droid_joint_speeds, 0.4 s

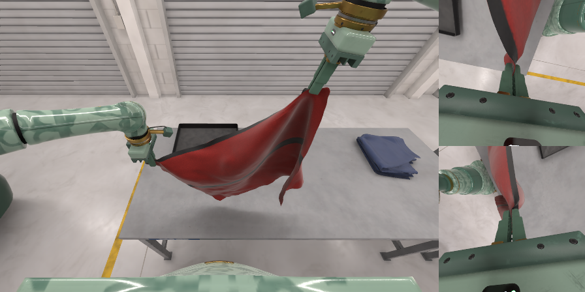R joints 105 45 -83 94 149 -126 16, 453 -222 1476, 2 11 -99, 98 -18 0, 4. L joints 82 44 -103 95 107 -84 -14, 451 237 1185, 0 -1 -100, -100 1 0, 2. Torso joints 648. Base. Head 0 49. Camera 91 0 1683, 66 0 -75, 0 -100 0

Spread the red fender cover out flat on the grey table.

[-0.38, 0.18, 0.14, 0.16, -0.33, 0.05, -0.24, 0.95, 0.34, -0.02, -0.16, 0.13, 0.18, -0.51, 0.35, 1.00, -0.004, 0.000, 0.000, 0.000, 0.00, 0.00]
